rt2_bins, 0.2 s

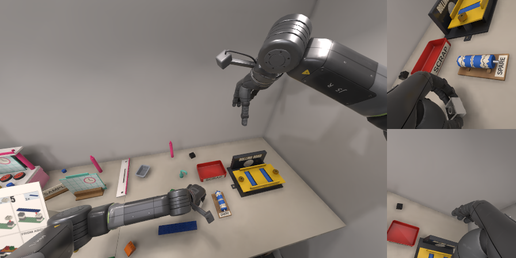R 477 -135 1258, 0 0 -100, 100 0 0, 96, tips 15 -12 123, 21 106 124, 4 106 125, -13 107 122, -28 104 102. L 378 -7 834, 0 0 -100, -88 48 0, 26, tips 15 -27 124, 24 -68 125, 6 -68 125, -10 -40 58, -21 -40 53. Base. Camera 80 2 1483, 80 3 -60, 3 -100 0

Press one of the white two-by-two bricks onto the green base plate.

0 128 128 128 128 128 128 0 128 128 128 128 128 128 128 128 128 128 128 128 128 128 128 128 128 129 104 141 127 224 128 128 128 128 128 128 128 128 128 128 128 128 128 127 127 128 128 128
